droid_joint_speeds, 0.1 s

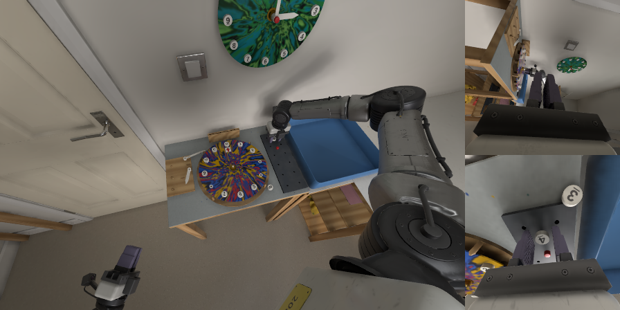R joints 67 76 -99 91 83 -58 48, 427 -536 22, 1 0 -100, -51 -86 0, 34. L joints 70 59 -124 117 81 43 -115, 418 163 118, 57 -82 2, -1 1 100, 8. Torso joints 468. Base. Head -43 59. Camera 209 -46 693, 37 -35 -86, -69 -73 0

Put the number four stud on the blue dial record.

[0.00, 0.00, 0.00, 0.00, 0.00, 0.00, 0.00, 1.00, 0.00, 0.00, 0.00, 0.00, 0.00, 0.00, 0.00, 0.90, 0.000, 0.000, 0.000, 0.00, 0.00, 0.00]
